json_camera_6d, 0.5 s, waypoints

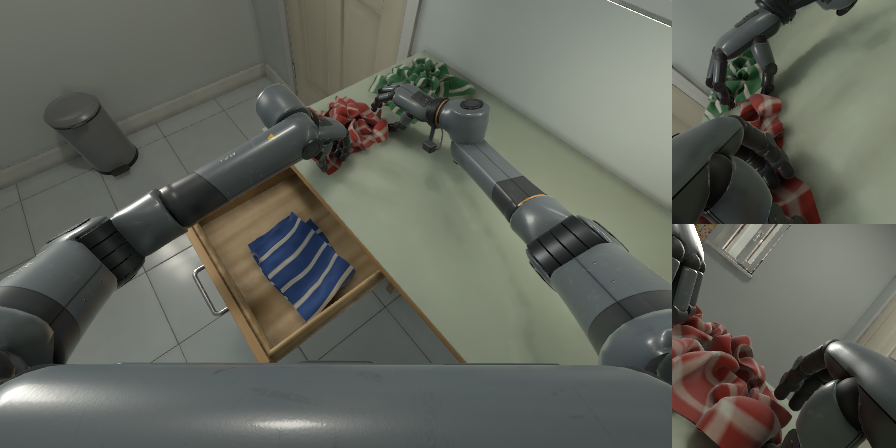R 125 -276 779, -41 5 91, -58 -78 -22, 43, tips 17 17 124, 26 77 125, 6 77 125, -15 77 121. L -8 -152 727, 0 50 87, -71 61 -35, 36, tips 17 -20 124, 26 -73 125, 6 -73 125, -15 -73 121. Base. Head 0 60. Camera 1371, 0 -50 -87
{"right": {"position": [0.125, -0.276, 0.779], "rotation": [-0.704, 0.619, -0.349, -0.583, -0.784, -0.215], "gripper": 0.043, "thumb": [0.017, 0.017, 0.124], "index": [0.026, 0.077, 0.125], "middle": [0.006, 0.077, 0.125], "ring": [-0.015, 0.077, 0.121]}, "left": {"position": [-0.008, -0.152, 0.727], "rotation": [0.707, 0.613, -0.353, -0.707, 0.614, -0.351], "gripper": 0.036, "thumb": [0.017, -0.020, 0.124], "index": [0.026, -0.073, 0.125], "middle": [0.006, -0.073, 0.125], "ring": [-0.015, -0.073, 0.121]}, "base": [0.000, 0.000, 0.000], "head": [0.002, 1.051]}

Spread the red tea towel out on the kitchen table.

{"right": {"position": [0.125, -0.276, 0.780], "rotation": [-0.703, 0.619, -0.350, -0.583, -0.784, -0.215], "gripper": 0.044, "thumb": [0.017, 0.016, 0.124], "index": [0.026, 0.077, 0.125], "middle": [0.006, 0.077, 0.125], "ring": [-0.015, 0.077, 0.121]}, "left": {"position": [-0.009, -0.150, 0.729], "rotation": [0.707, 0.612, -0.355, -0.707, 0.610, -0.357], "gripper": 0.022, "thumb": [0.017, -0.029, 0.124], "index": [0.025, -0.063, 0.125], "middle": [0.006, -0.071, 0.125], "ring": [-0.015, -0.065, 0.121]}, "base": [0.000, 0.000, 0.000], "head": [0.001, 1.051]}
